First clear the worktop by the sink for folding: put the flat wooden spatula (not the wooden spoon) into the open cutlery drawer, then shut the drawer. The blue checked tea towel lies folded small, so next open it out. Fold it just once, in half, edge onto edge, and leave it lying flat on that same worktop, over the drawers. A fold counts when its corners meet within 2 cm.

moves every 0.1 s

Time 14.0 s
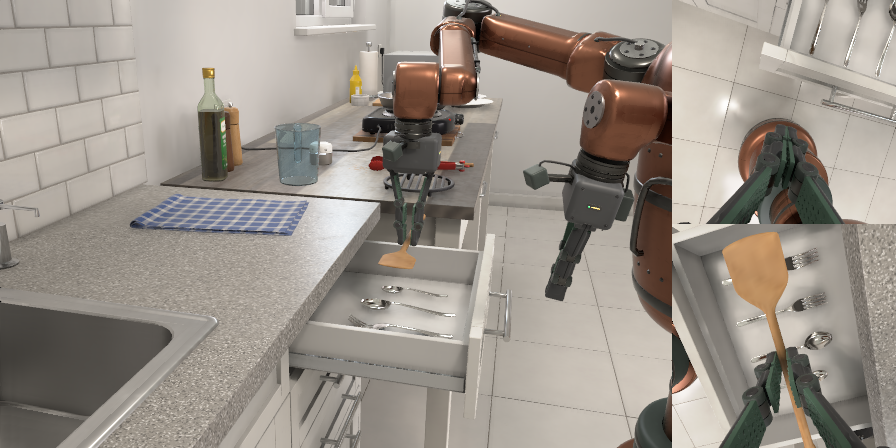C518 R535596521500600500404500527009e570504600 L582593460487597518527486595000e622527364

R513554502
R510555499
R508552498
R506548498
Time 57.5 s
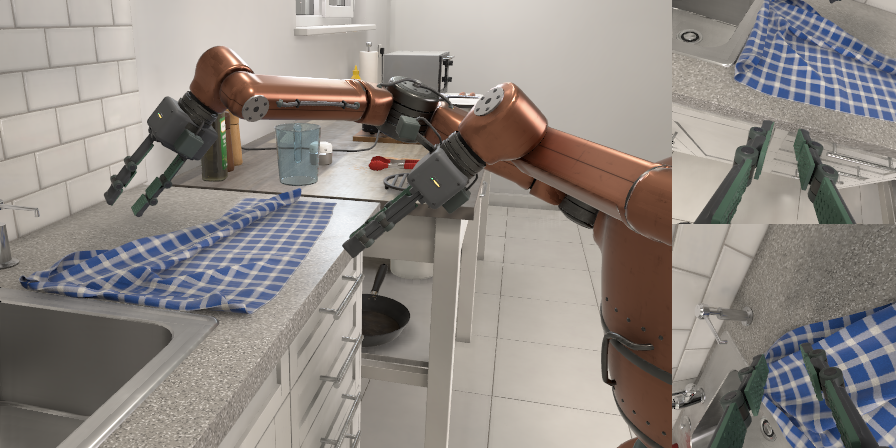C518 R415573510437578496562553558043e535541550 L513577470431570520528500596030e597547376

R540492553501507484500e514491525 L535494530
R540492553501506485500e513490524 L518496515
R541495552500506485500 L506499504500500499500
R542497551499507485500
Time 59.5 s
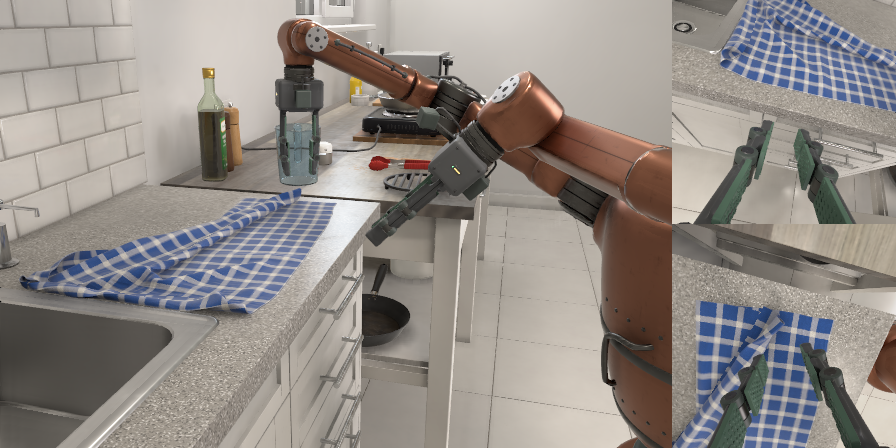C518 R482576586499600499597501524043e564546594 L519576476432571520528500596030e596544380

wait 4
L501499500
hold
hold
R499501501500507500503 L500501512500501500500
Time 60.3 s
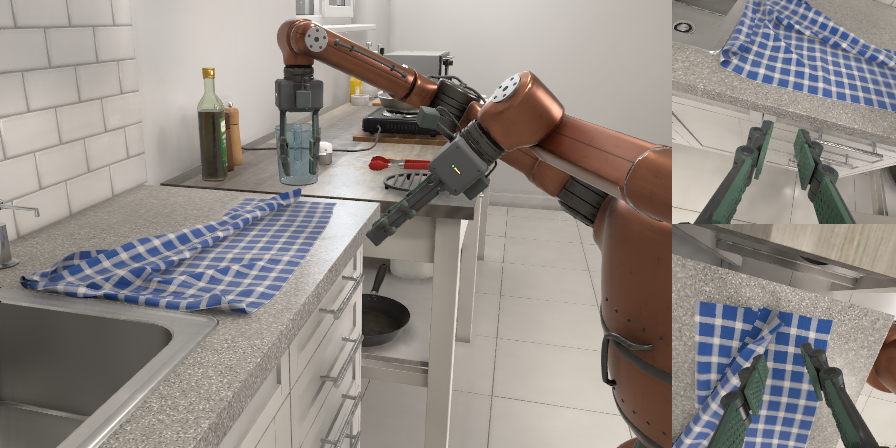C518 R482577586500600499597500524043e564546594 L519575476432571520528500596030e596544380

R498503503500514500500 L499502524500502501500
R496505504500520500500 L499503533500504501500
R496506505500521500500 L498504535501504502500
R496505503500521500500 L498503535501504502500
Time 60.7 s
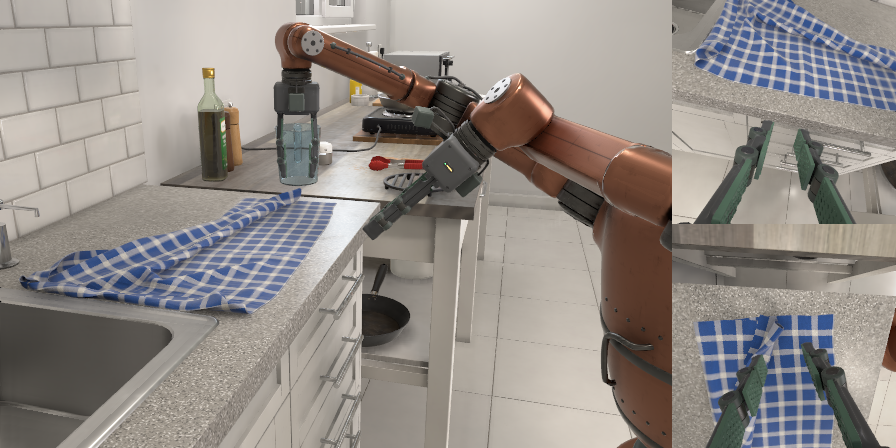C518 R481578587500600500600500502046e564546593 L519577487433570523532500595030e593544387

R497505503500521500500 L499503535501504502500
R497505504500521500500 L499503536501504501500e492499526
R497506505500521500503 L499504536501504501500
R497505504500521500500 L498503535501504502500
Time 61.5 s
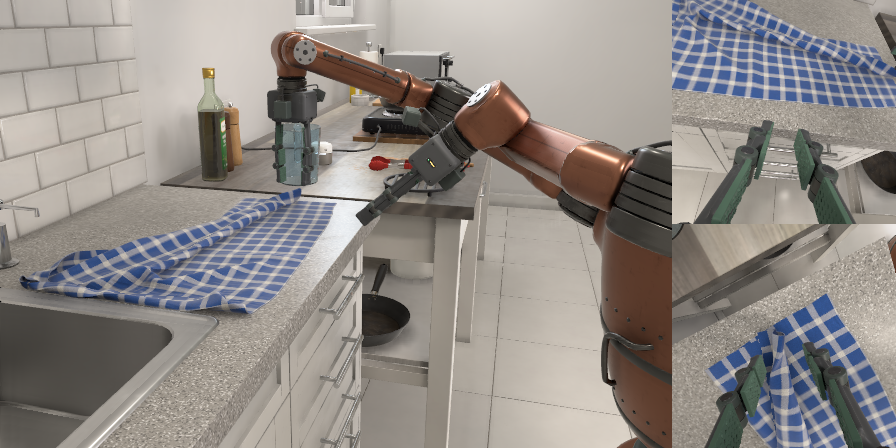C518 R478583590500600500588500452049e563547593 L517579512433568530541500591030e588546405

R498509503501517500500 L499503535501504502500
R498514502501511500500 L498503534501504502500e497502526
R499519502 L498503535501504502500e498501527
R499523502500502501500 L499503535501504502500
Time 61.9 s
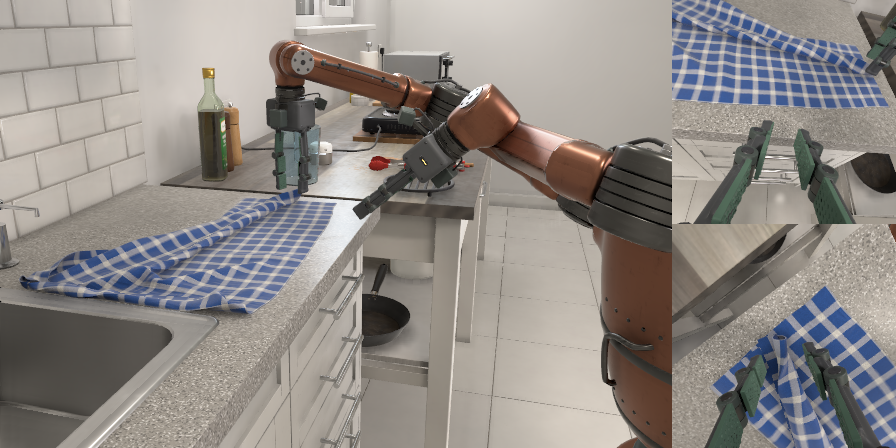C518 R477588591500600501581500441049e563547593 L516581524433566534545500589030e587547415

R500523501500501500486 L499504535501504501500
R500516499 L499503535501504501500
R500507498500500500472 L499503535501504502500
R501502499 L499503534501504502500
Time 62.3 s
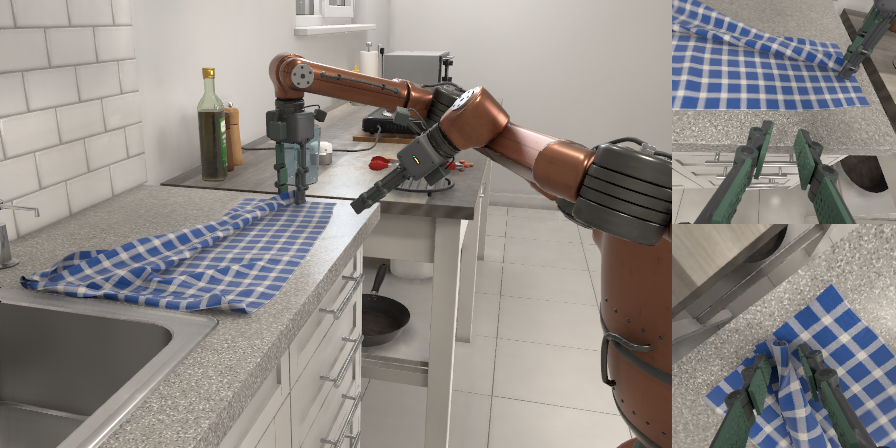C518 R477594591500600501581500441033e564549595 L516582536434565537549500587030e586548425

R501499500500500501463 L499503532501504502500
R501499500 L499502523
R500499499
hold
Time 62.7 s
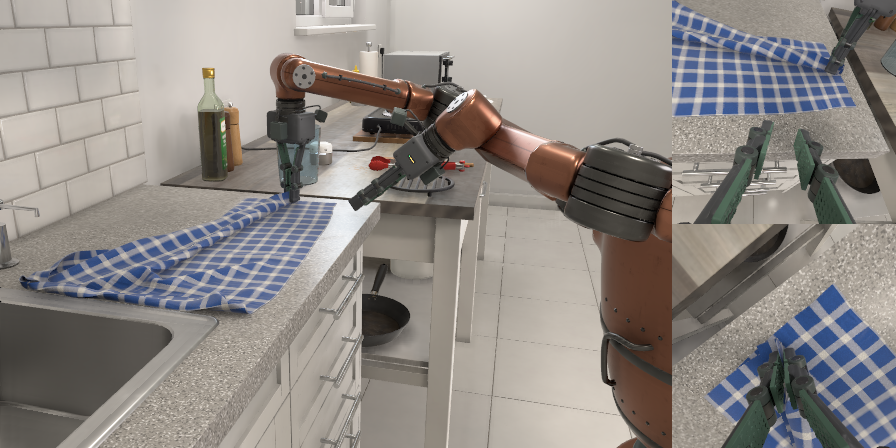C518 R477594591499600501581501441003e564549595 L515583544434564539551500586030e587550433

R501499499
hold
R501500500
R500499499
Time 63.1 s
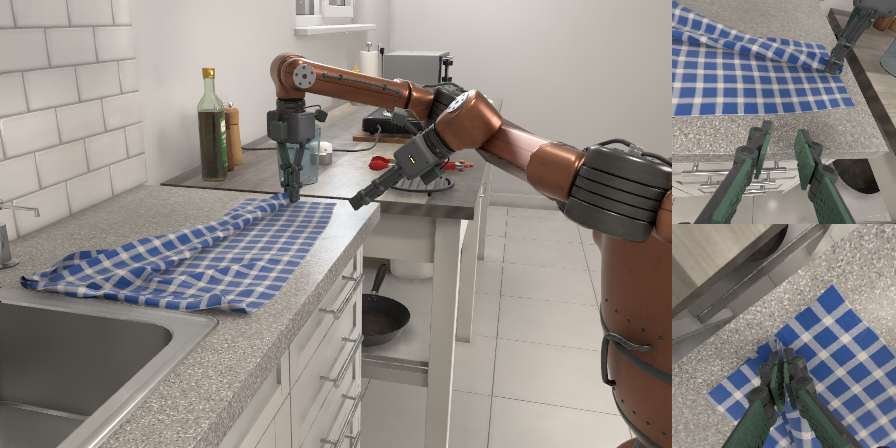C518 R477594591499600501581501441002e565549595 L515583544434564540551500586030e587550433

hold
hold
hold
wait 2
R496477503501498504500
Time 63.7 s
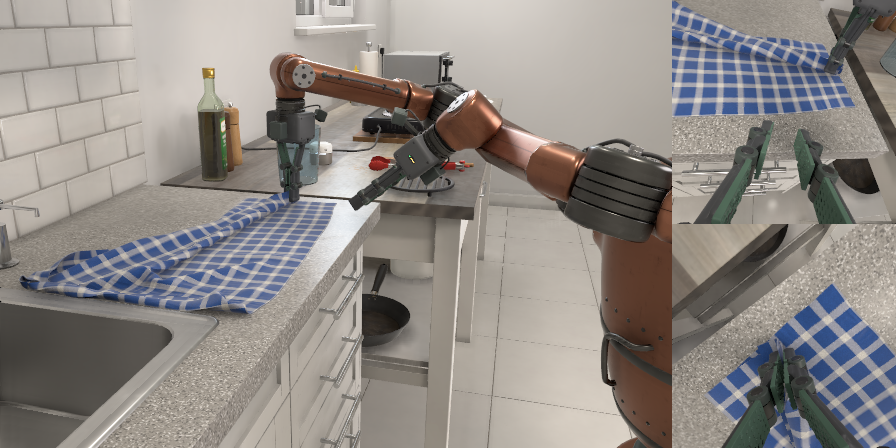C518 R477594591499600501581501441002e564549595 L516583544434564540551500586030e586550433

R491455506503496508500
R485439509505494512500
R481438510507494513500e492488489
R472443514508493514500e488484484
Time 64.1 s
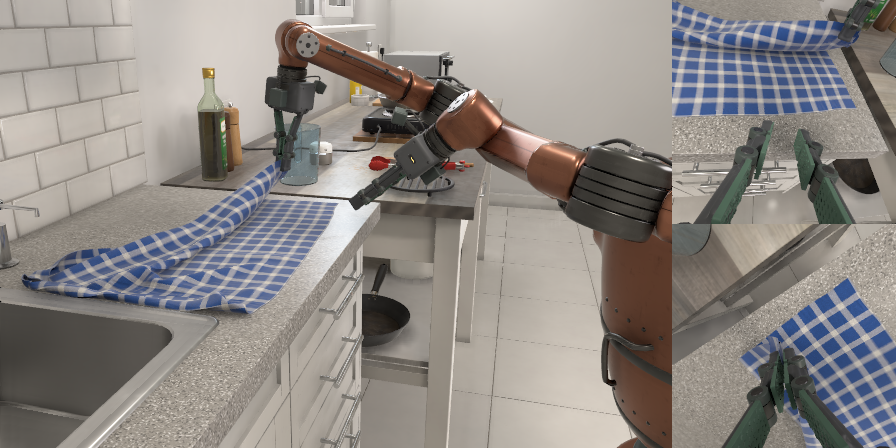C518 R472577593488599504583513446002e563546593 L516583544434564540551500586030e587550433

R463448518510493515500
R457453521510493516500
R453458522511493517500
R451467523511493517500
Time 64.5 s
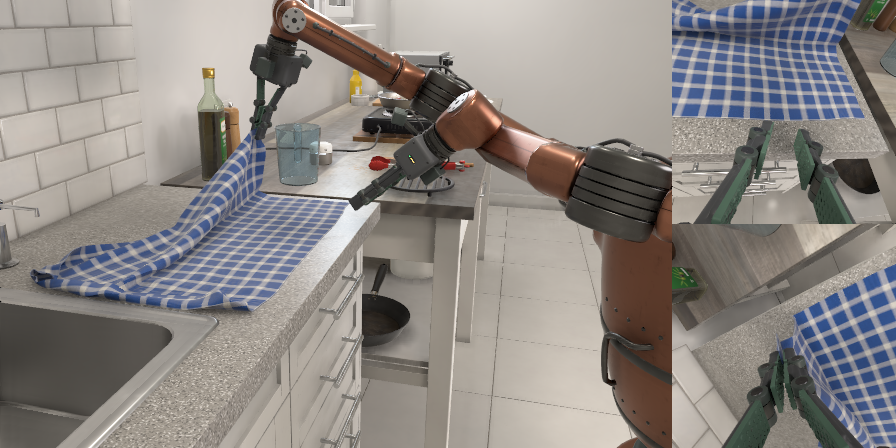C518 R456559601468594513583535457002e557540584 L516583544434564540551500586030e587550433

R450477524512493517500
R449492524512494516500
R448505524511495516500
R448519525511495515500
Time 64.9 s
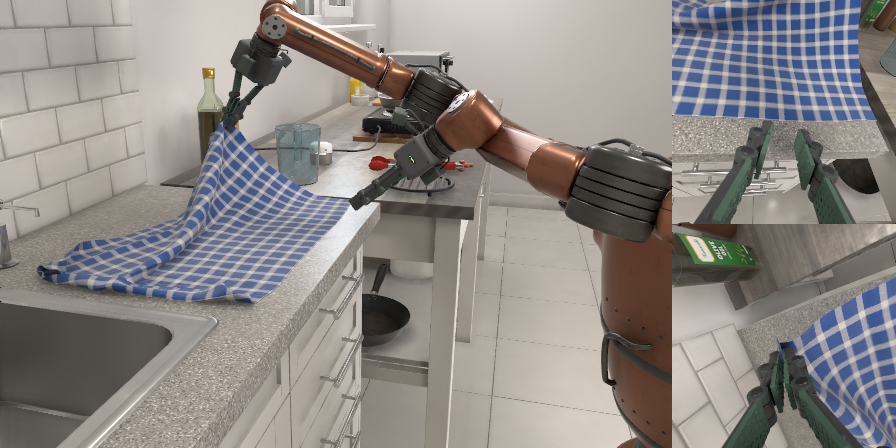C518 R439556609451584522578554468002e551539577 L516583544434564540551500586030e587550433

R449530525511495515500e493515503
R451538524510495514500
R455544521510495513500
R460550518509495511500
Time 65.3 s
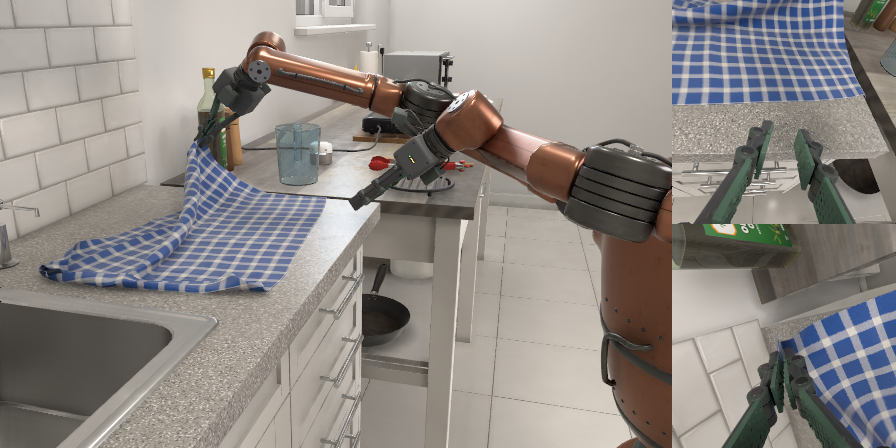C518 R422570618438573528571568480002e547545576 L515583544434564540551500586030e587550433

R467552514507496509500
R479538509504497506500
R491520504
hold
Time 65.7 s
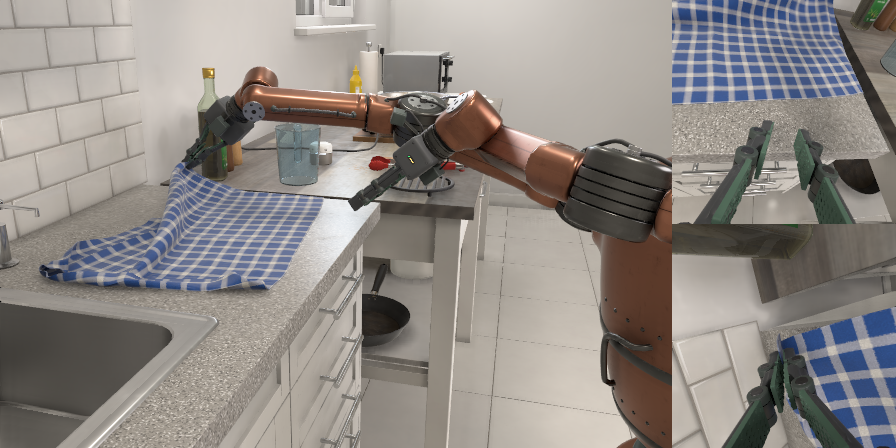C518 R415582621432568530567573485002e546552578 L515583544434564540551500586030e586550433

hold
hold
hold
hold
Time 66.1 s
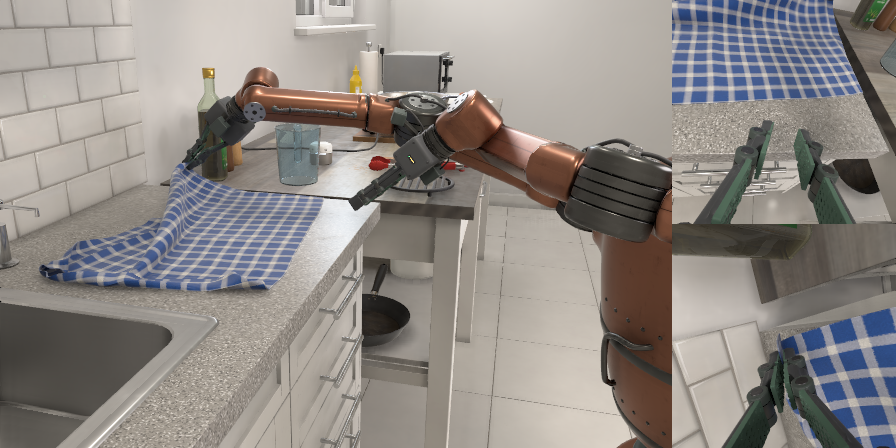C518 R415582621432568529567573485002e546552578 L515583544434564540551500586030e586550433

R500499498
hold
hold
hold
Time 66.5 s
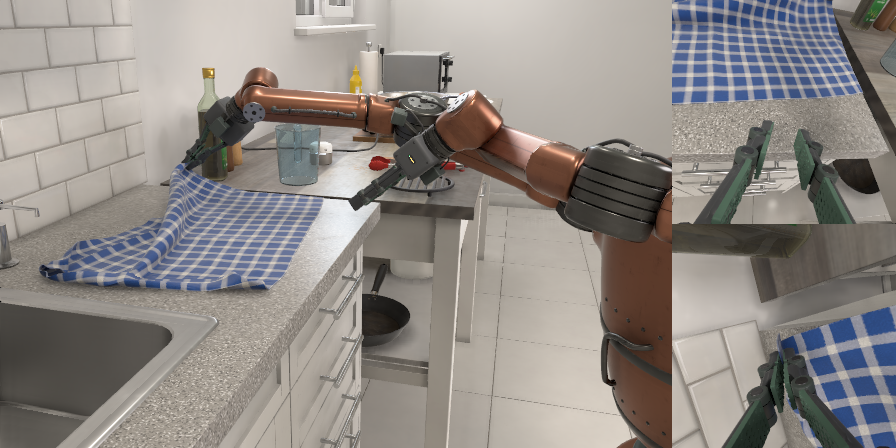C518 R415582620432568529567573485002e546552578 L515583544434564540551500586030e586550433

hold
hold
hold
R502493499501500501500 L483503508501503502500
R504487498501500502500 L466507517503505505500e499515518
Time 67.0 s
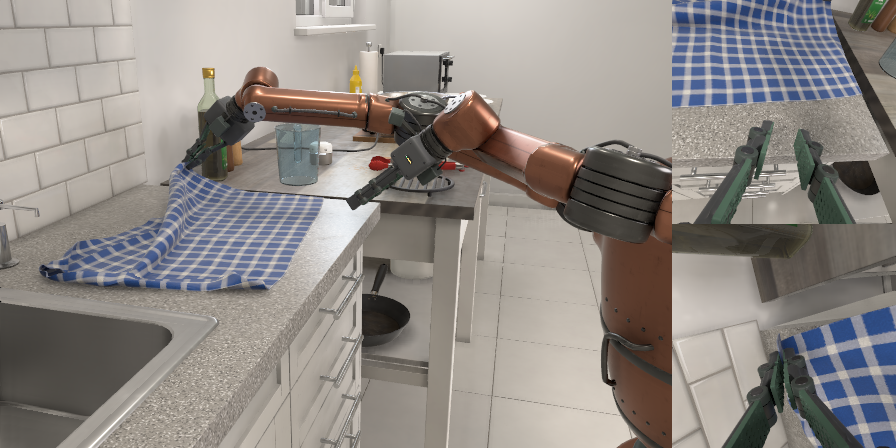C518 R415581620432567530566573486002e546552578 L513583545434563541553500585030e586551433

R505482498502500503500 L452512523504507507500e500522525
R505481498 L449513524505507507500
R506481498501500503500 L452513522505507507500
R506481498501501503500 L457514519504506506500
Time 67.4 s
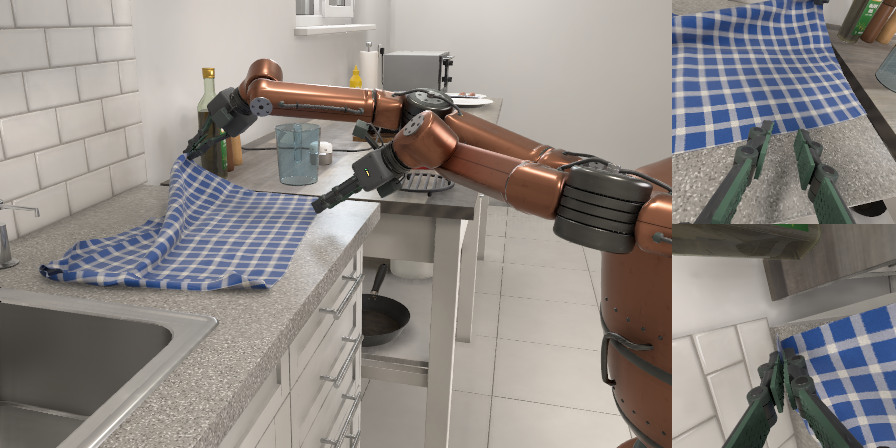C518 R417575620430565531564576487002e549550581 L495588554434556550560500580030e587559444

R506481498 L466517514503504505500
R505481498501500502500 L477518509
R505481498502500502500 L487516504
R506483498 L496510500
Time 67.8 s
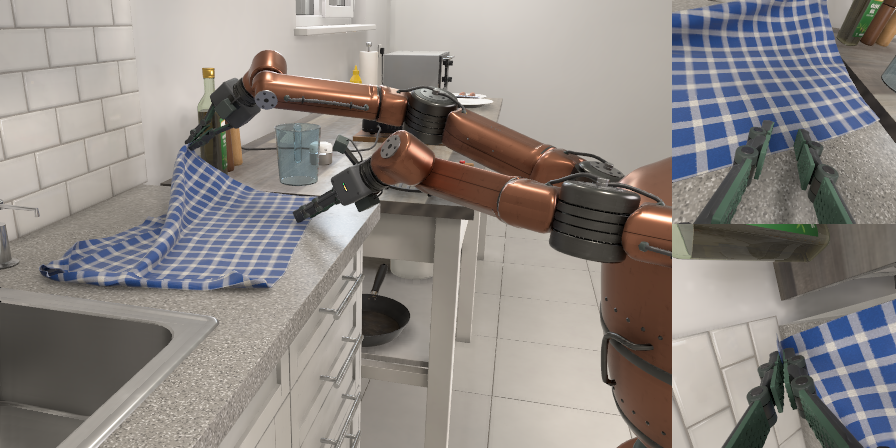C518 R419569619429562532562577488002e552549584 L487594557434554552562500579030e589566453

R511496496500500499500 L507505497
R517512494498500496500 L518501494
R521524493497500494500 L525501492e490495467
R523529494496500492500 L527501490
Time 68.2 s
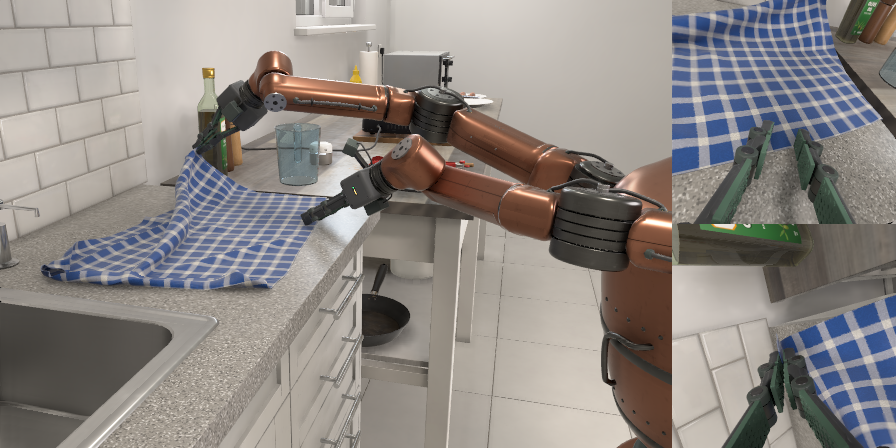C518 R423572618431565532565575486002e556549588 L492595555433553552562500579030e587566447

R523530494496500491500 L527501491
R523530494496500491500 L527501490
R522529494496500491500 L527501491
R522529494496500491500 L527501491
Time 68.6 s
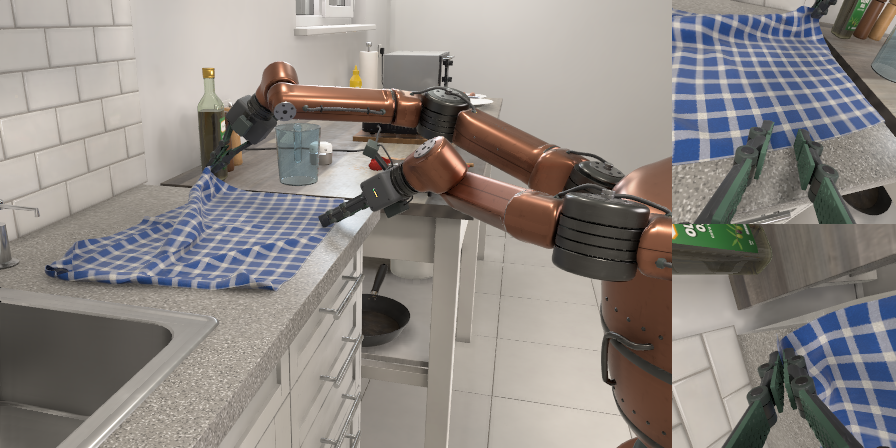C518 R431583616438573529572567483002e560550592 L501595552433552552562500579030e584565437

R522529494496500491500 L527501491
R522528493496499492500 L526501491e497497481
R516519495497499494500 L519500493
hold
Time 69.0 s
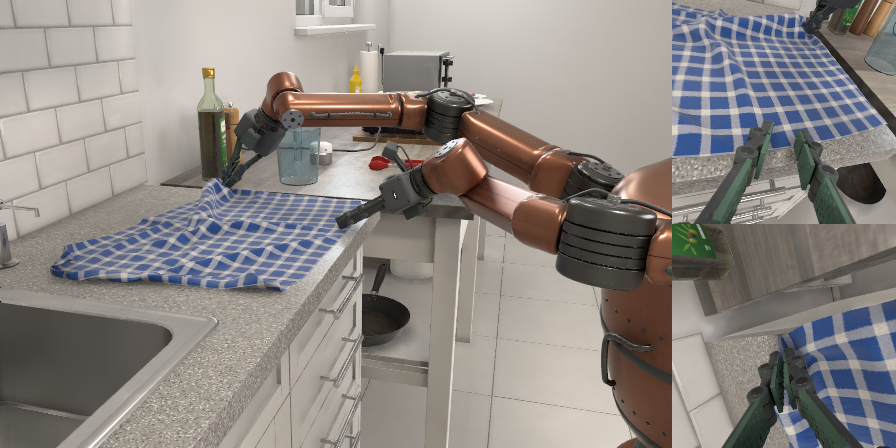C518 R438593614445580525578559481002e563551595 L510595549433553552562500579030e583565430

hold
hold
R500500500
hold
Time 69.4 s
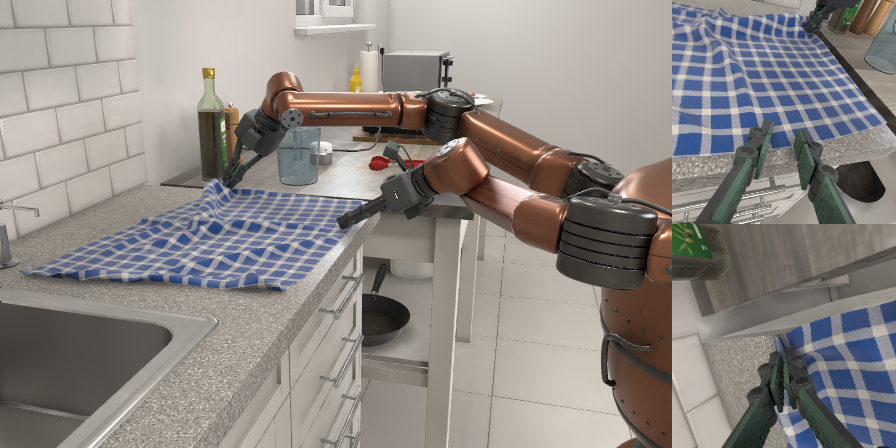C518 R438593613446580524579559480002e563551595 L510595549433553552562500579030e583565430

hold
hold
R501500501
hold
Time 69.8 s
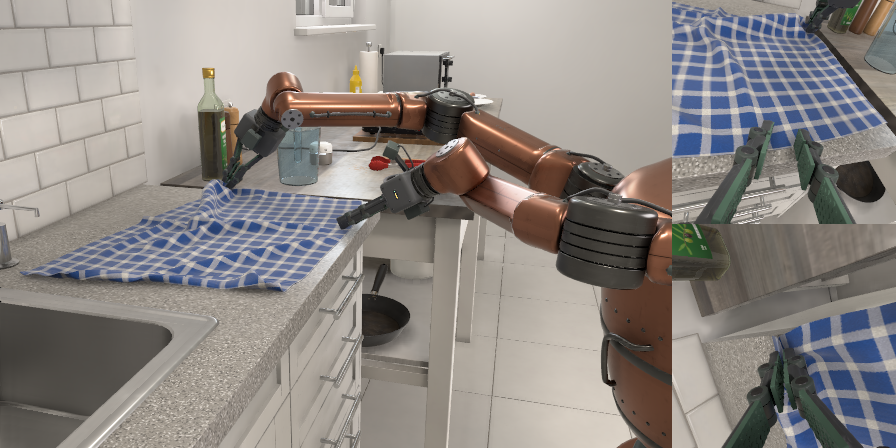C518 R438593614446580524579559480002e563551595 L510595549433553552562500579030e583565430

hold
hold
hold
hold
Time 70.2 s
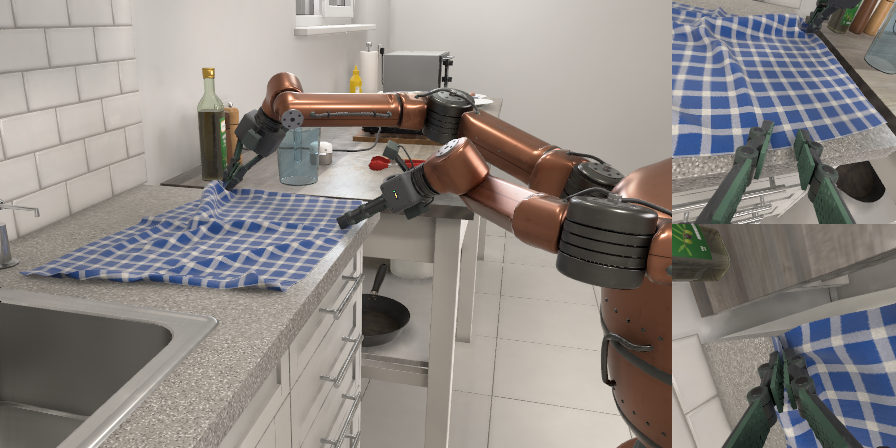C518 R438593614446581524579559480002e563551595 L510595549433553552562500579030e583565430

hold
hold
R498499500500500500526
R497499500500500500527
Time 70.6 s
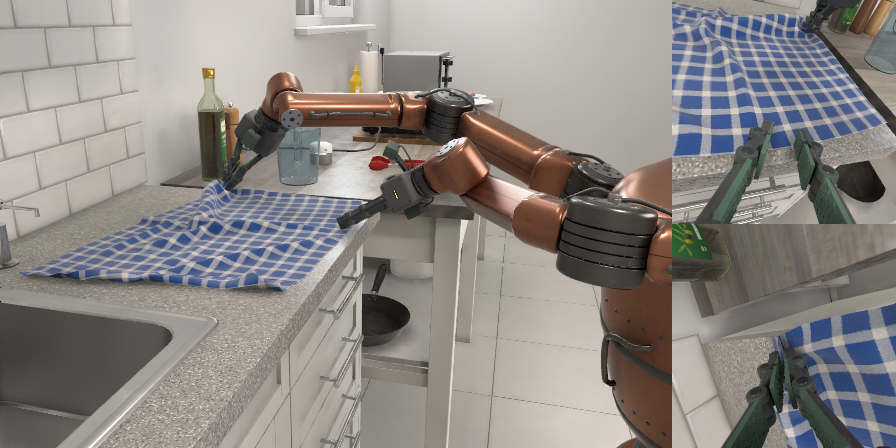C518 R438593614446581524579559480005e563551595 L510595549433553552562500579030e583565430

R496497500
R497493500
R502481499
R507471497501500500503
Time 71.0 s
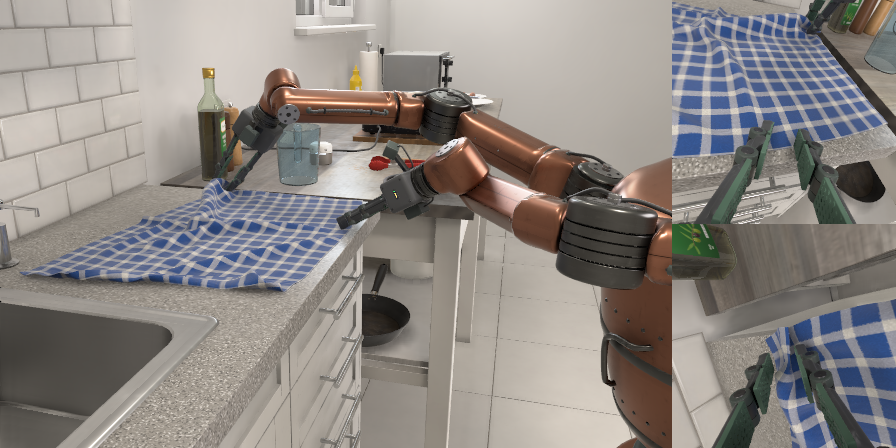C518 R437590614446581524579559480029e562551594 L510595549433553552562500579030e583565430

R508467494503496499500
R505471490507491498495
R496481486512482496500
R489489483518475495500e492495492
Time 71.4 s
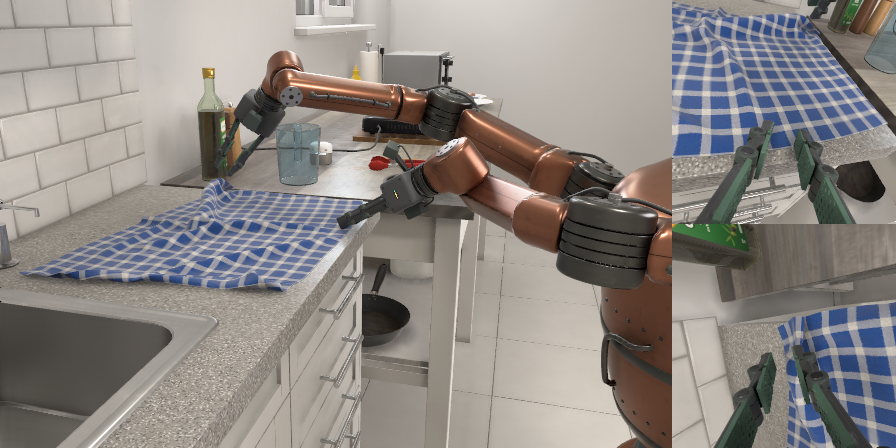C518 R438581610445580524582557497024e562550593 L510595549433553552562500579030e583565430

R484494481521470494500e490496490
R482496480522468494495e488494488
R482497479522468494500
R481497480522468494496
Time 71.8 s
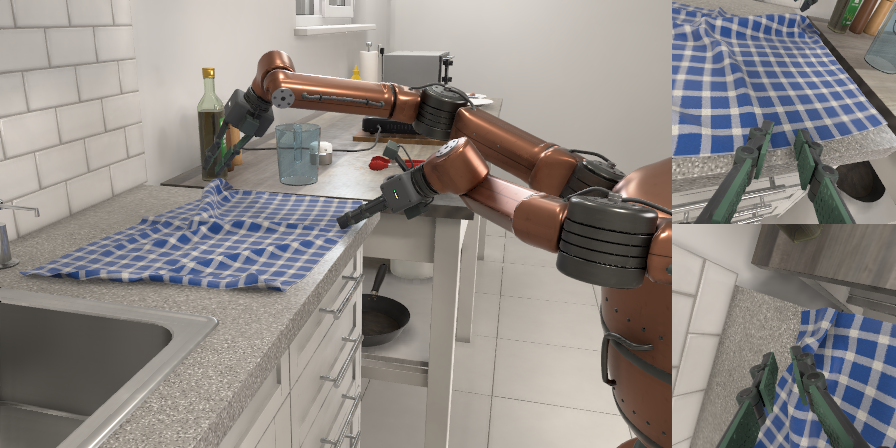C518 R431580604442578523579546542018e558548589 L510595549433553552562500579030e583564430

R482497479523468494500
R481498480523468494500
R482498480523467493500
R482497479522467493500
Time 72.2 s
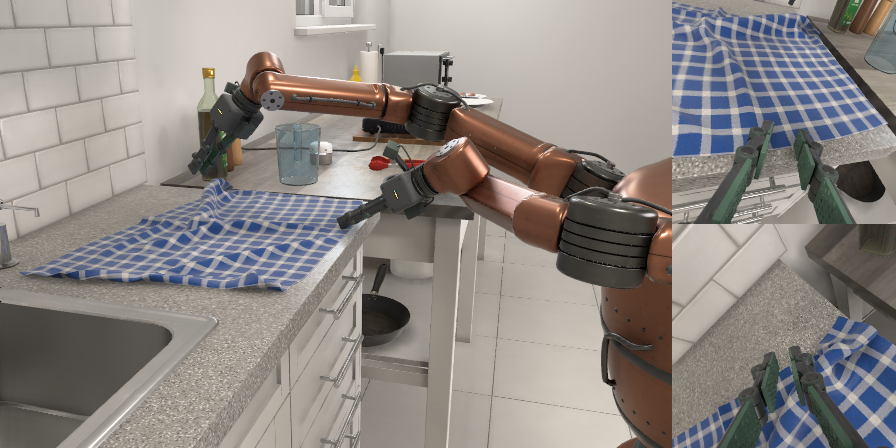C518 R425579597440577521557523579017e553547584 L510595549433553552562500579030e583564430

R482497479522468494500
R483497480521470495497
R488498487515479496497
R494498493508489498500
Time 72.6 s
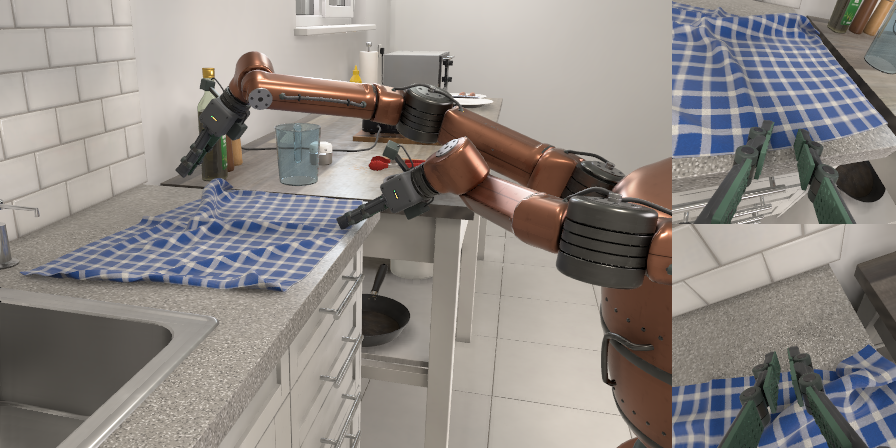C518 R419579591439577518530501595014e548547578 L510595549433553552562500579030e583564430

hold
hold
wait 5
R501498500
hold
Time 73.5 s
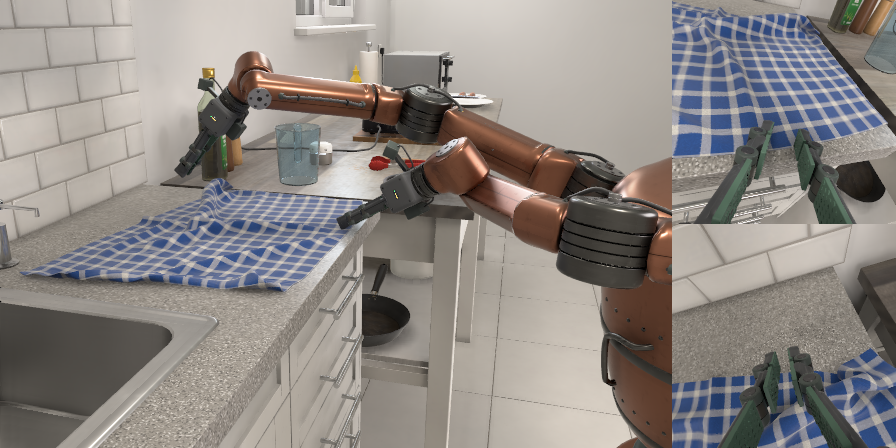C518 R419579591438577518528500596014e548547578 L510595549433553552562500579030e583564430

hold
R508518502500499500500
R513536503
R513544504
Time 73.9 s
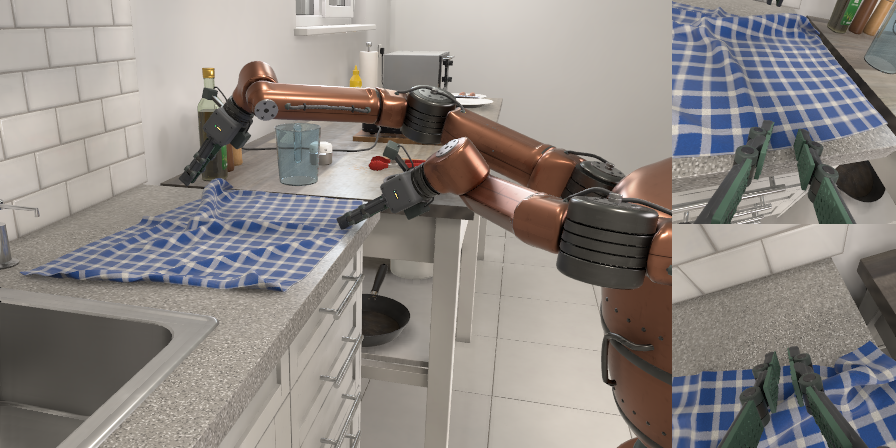C518 R422586592438577518528500596014e550549582 L510595549433553552562500579030e583565430

R508537502
R504525500
R500515500
R491507506500500503500
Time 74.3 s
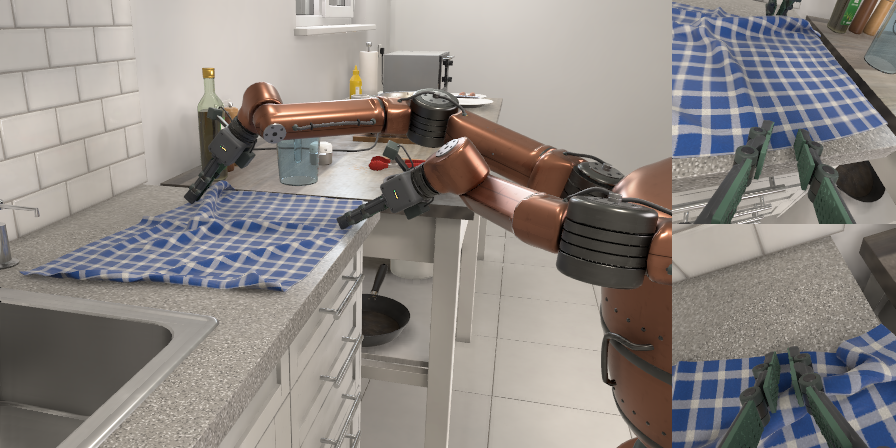C518 R423594592438576518528500596014e553551586 L510595549433553552562500579030e583564430

R480503511501500505500e491502490
R473500515502500508500e487502487
R473499516502500508527
R482494511502500506500
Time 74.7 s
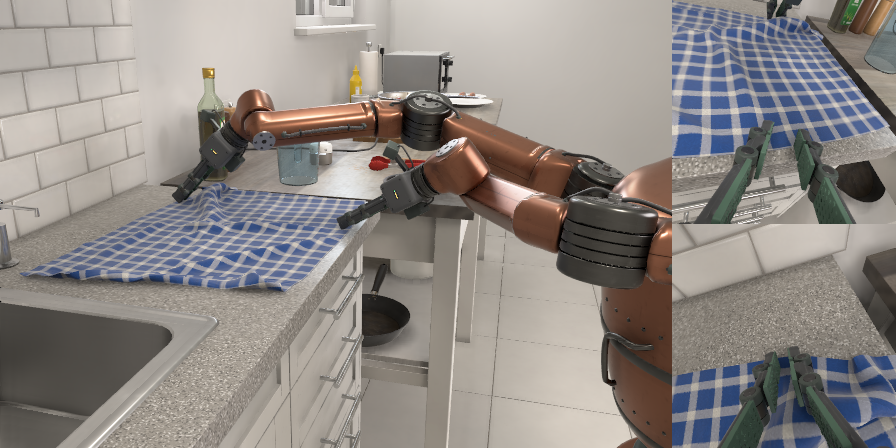C518 R415595597433572519528500596014e549552582 L510595549433553552562500579030e583565430

R495487504501500503530
R514473497
R528464489 L501498499500500500515
R529464476500500500500 L504482496
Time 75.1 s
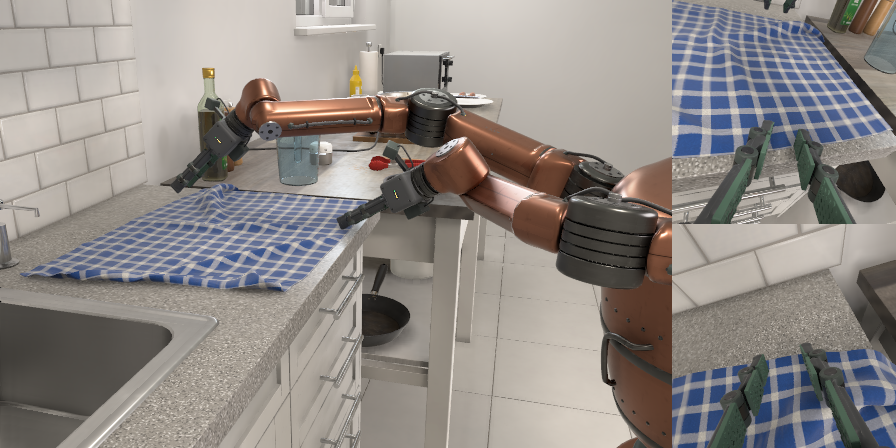C518 R417588597431570520528500596044e552550585 L510595549433553552562500579030e583564430

R523472461500500499500 L505466489499499499519
R514481446500500498500 L499463472498496496500
R509486439500500497500 L491473455496494493512e504471477
R506488436499500497500 L484484445495492491500e504476474
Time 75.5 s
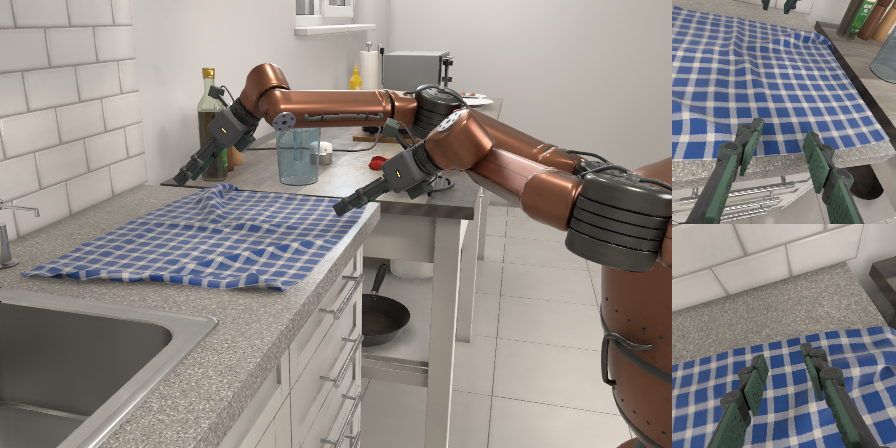C518 R423580578432571520528500596044e554549586 L509584539434558548558499581053e584557425

R505489436499500497500e487490481 L480489440495491490505e504478474
R506489437499500497500 L480490439495491489500
R506488436499500497503 L480490438495491489505
R505489436 L480490438495491489500
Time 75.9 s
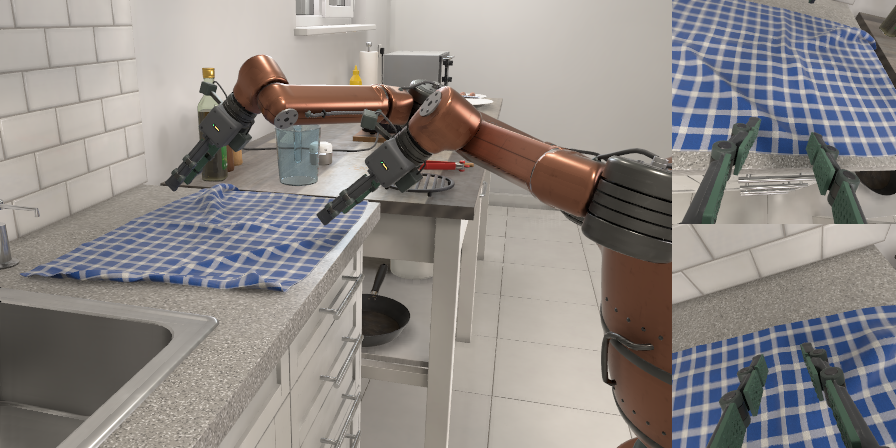C518 R425576556435573519528500596047e549545579 L502581518437568537549498587062e585550416

R503489436499500498503 L479491438494491490505
R500490437 L480491438494491490500
R498490437e481491463 L480491439494491490505e506486492
R497491436e482490460 L480490438495491490500
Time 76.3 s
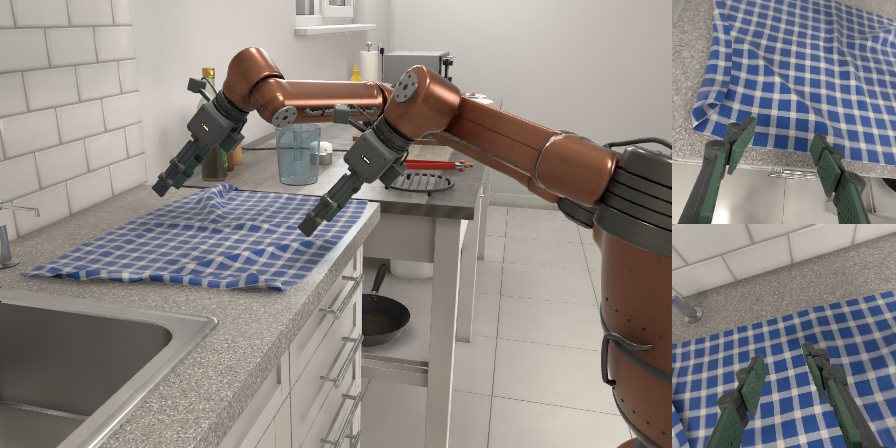C518 R424573534436575519528500596048e543543568 L494578496443578526539498592070e587546411

R496491436e483491458 L480490438495491490500
R496491436500499500503e484492456 L480490438495491490500
R496492440e485493455 L482491442495491490500
R498494457 L488493460496494493500
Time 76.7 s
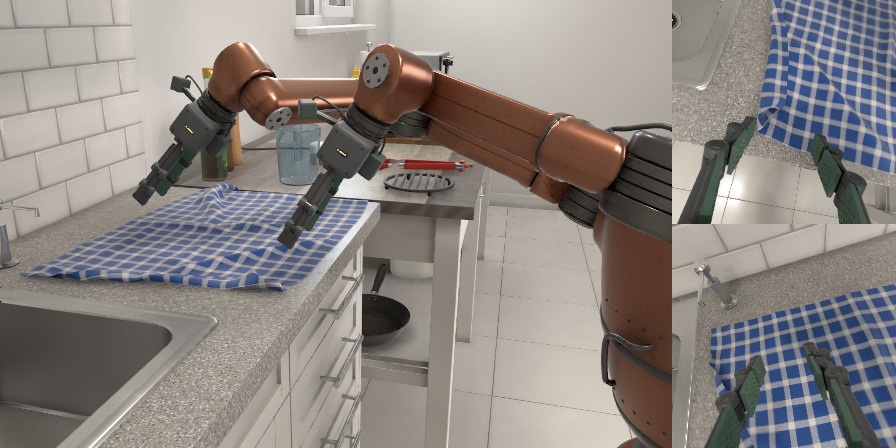C518 R422570512436575518527500596051e537540553 L487575475451586516529499596070e588543411

hold
L499499495
R501499501500500501500
hold
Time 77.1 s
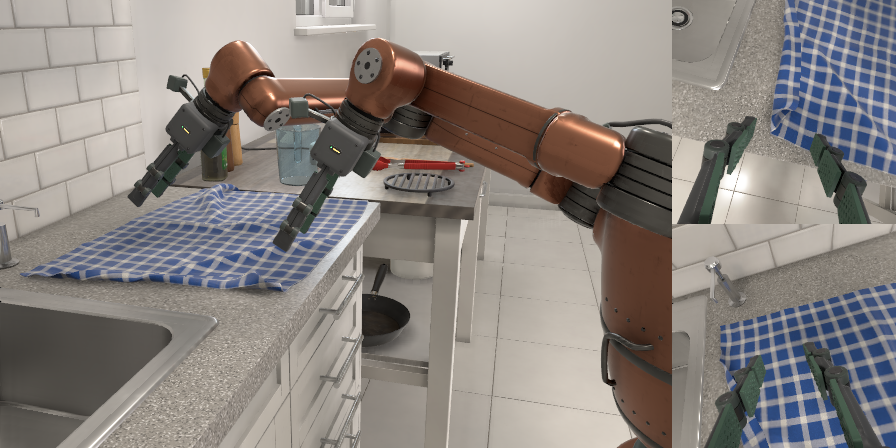C518 R422570509436574518528500596051e536539549 L486575473452587514528500596070e588542413

hold
R521503505499500497492 L499505506500500500467
R542507511499500495489 L498511511499500499460
R558510516498500493500 L497516516499500498460
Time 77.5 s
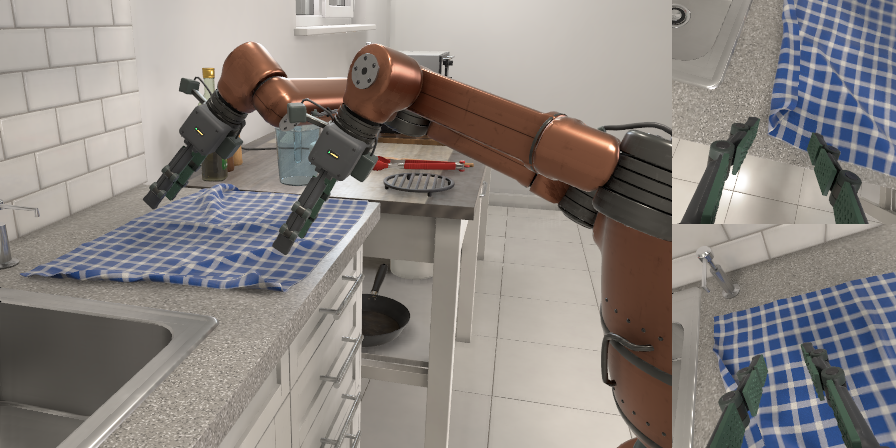C518 R430571511438576518528500596042e538539554 L485577475453587514528500596059e588543415

R562512518498500492491 L497517517499499498460
R562513517498500491500e524500544 L496518516500499498460
R562513516498500491497e524500540 L496518515500500499460
R563513516498500491500 L497517515499500499462
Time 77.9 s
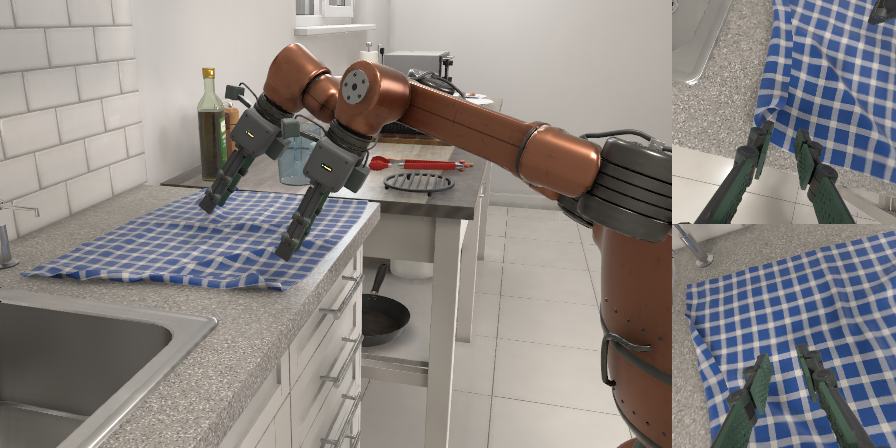C518 R451576517445582516527500596034e546539570 L484584480455588513528500596024e587546423

R564513516498501491496 L498516515499500499500
R563513516497501491500 L498515512
R562513516498501491500 L498513507500500499500
R562514516498500491500 L499510503
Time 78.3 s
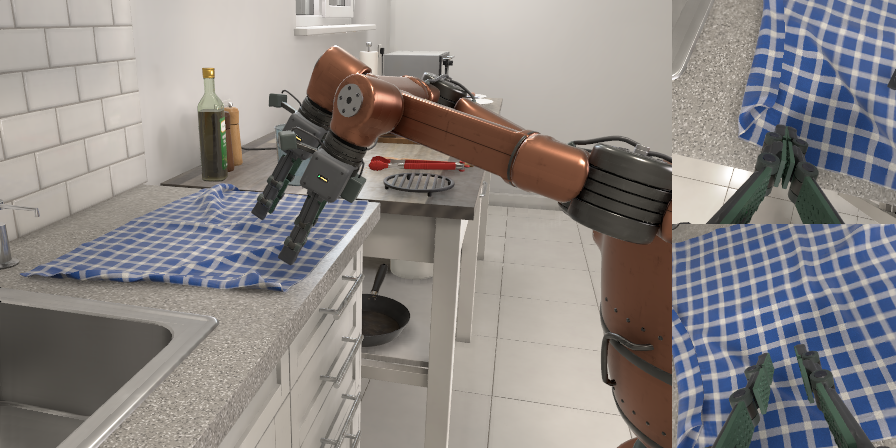C518 R473580522452587514528500596030e554542583 L483589484456589512528500596000e586549429

R560514515498500491500 L500508502
R550518511498500493500 L500507501
R538522505499500495500 L500507501
R526527500 L500507500
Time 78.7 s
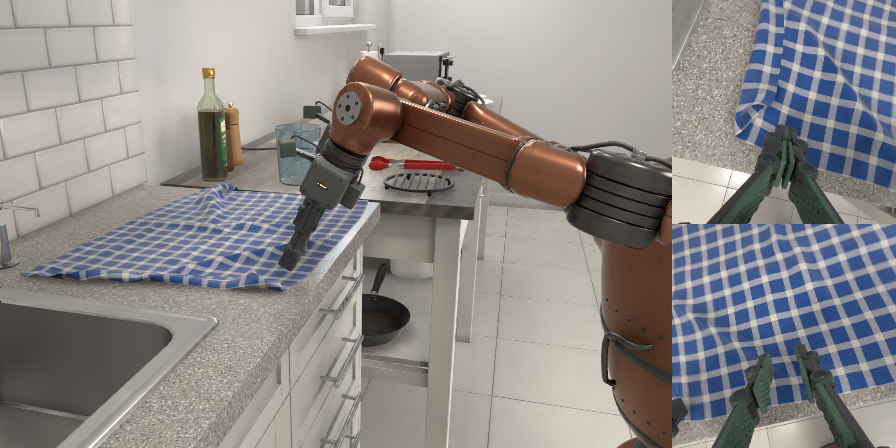C518 R488586526458590512528501596030e562546592 L483591485456589513528500596000e586551429

R518527497 L500507500
R511522498 L501507499
R506515498 L500507498
R503508499 L498505490
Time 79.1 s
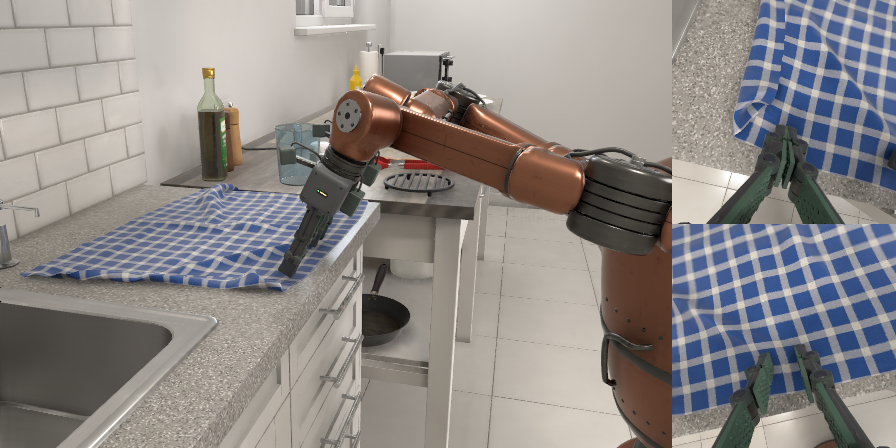C518 R493594525459590512528500596030e564547594 L483594485456589513528500596000e585552428

L495502481
L493500473
L492499471
L491500471
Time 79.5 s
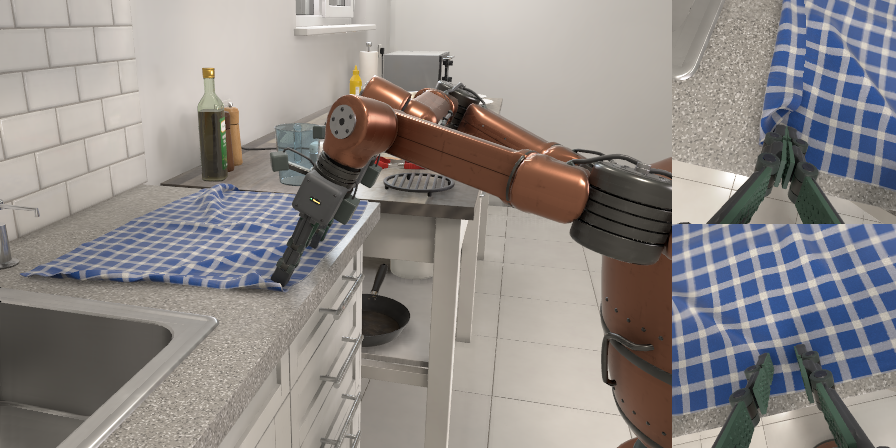C518 R493595525459590512528500596030e564547594 L480595476456589513528500596000e585553423

L492500471e499499487
R500500500 L492499470e500499486
L492499470e500497488
L493499471e500500487
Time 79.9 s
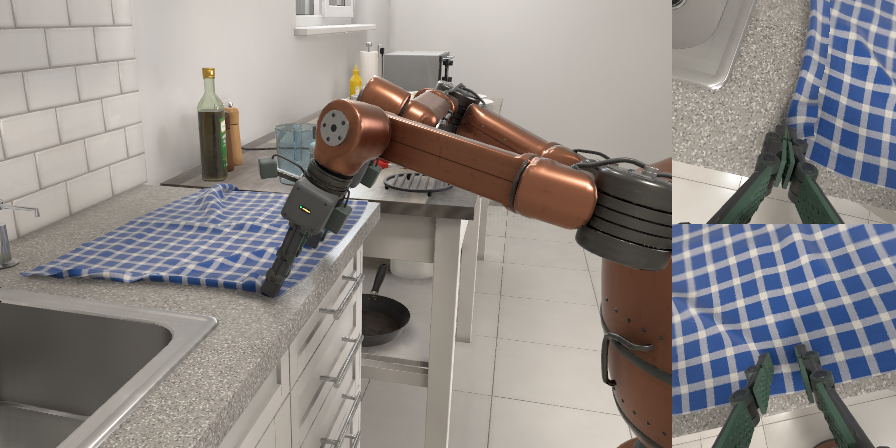C518 R493595525459590512528500596030e564547594 L477595466456589513528500596000e585553418

L493499471
L493500471
L493499471500500500516
L494498472
